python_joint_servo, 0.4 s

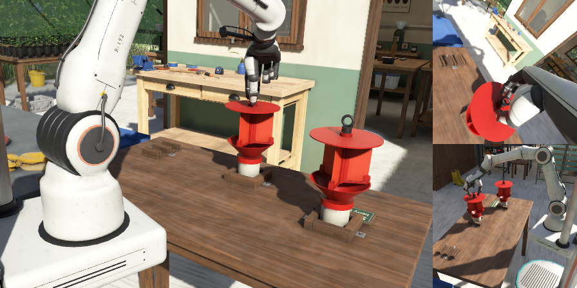R joints -9 18 90 21 51 -71, 691 202 1144, 4 2 -100, 68 73 4, 44, tips 21 34 176, 34 99 178, 9 99 178, -14 57 94, -30 56 85. Torso joints 577. Base. Camera -193 -709 1392, 60 74 -31, 78 -62 4
arm.servo_j([-0.152, 0.321, 1.567, 0.360, 0.891, -1.243])
arm.gripper.move(0.044)
arm.move_thumb(0.021, 0.034, 0.176)
arm.move_index(0.034, 0.099, 0.178)
arm.move_middle(0.009, 0.099, 0.178)
arm.move_ring(-0.014, 0.057, 0.094)
arm.move_little(-0.030, 0.056, 0.085)
torso.move(0.577)
base.move(0.000, 0.000, 0.000)

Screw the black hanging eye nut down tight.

arm.servo_j([-0.087, 0.554, 1.229, 0.284, 1.473, -1.931])
arm.move_index(0.034, 0.099, 0.177)
arm.move_middle(0.009, 0.100, 0.178)
arm.move_ring(-0.014, 0.057, 0.093)
